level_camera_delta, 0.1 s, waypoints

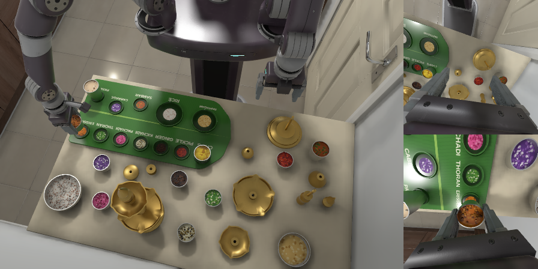R -440 929 448, -1 100 0, 4 0 -100, 54. L 205 772 460, 0 100 0, 100 0 -9, 94. Base. Camera 1007, -1 92 40, 100 1 0

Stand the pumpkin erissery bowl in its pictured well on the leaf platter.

R498540500500500500490 L500500500500500500500 B500500500
